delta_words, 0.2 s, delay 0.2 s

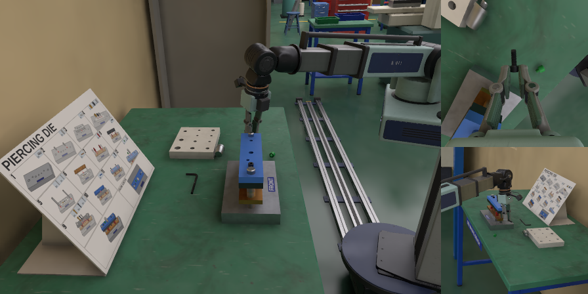R 78 454 972, -9 99 15, 85 0 52, 12. Base. Camera 556, -2 46 89, 100 4 0

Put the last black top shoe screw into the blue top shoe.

R left 3 up 80 near 27 tipnear 16 cw 1 tipright 10 close 5
